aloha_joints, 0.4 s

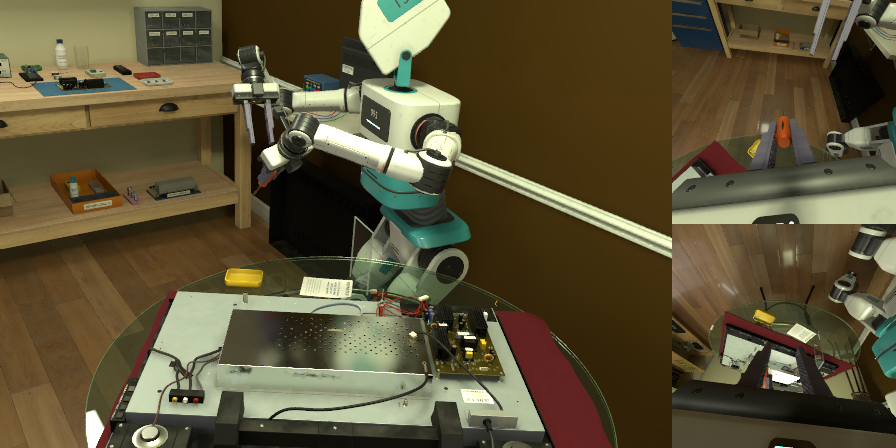R joints 79 27 -45 90 -82 99 153, 480 -43 337, 0 58 -82, -100 -1 0, 46. L joints 94 59 -80 89 -53 72 -33, 520 177 308, 13 -71 -69, -91 -36 21, 23. Torso joints 296. Base. Camera 923 1664 888, -34 -84 -42, -94 35 6
[1.634, 1.023, -1.389, 1.562, -0.929, 1.261, -0.582, 0.18, 1.378, 0.478, -0.781, 1.579, -1.438, 1.729, 2.668, 0.36, 0.296, 0.000, 0.000, 0.000]

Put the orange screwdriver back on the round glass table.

[1.525, 0.937, -1.398, 1.676, -0.874, 1.080, -0.458, 0.00, 1.378, 0.478, -0.781, 1.579, -1.438, 1.728, 2.668, 0.36, 0.297, 0.000, 0.000, 0.000]
